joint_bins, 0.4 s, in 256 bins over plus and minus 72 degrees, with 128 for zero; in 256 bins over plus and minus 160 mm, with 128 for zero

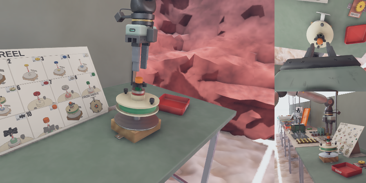R joints -14 33 -19 78 11 71 159, 621 13 226, 0 0 -100, 25 -97 0, 41. Torso joints 479. Camera 243 425 333, 64 -69 -32, -72 -69 6

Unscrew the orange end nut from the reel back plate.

128 128 128 129 128 126 128 94 128
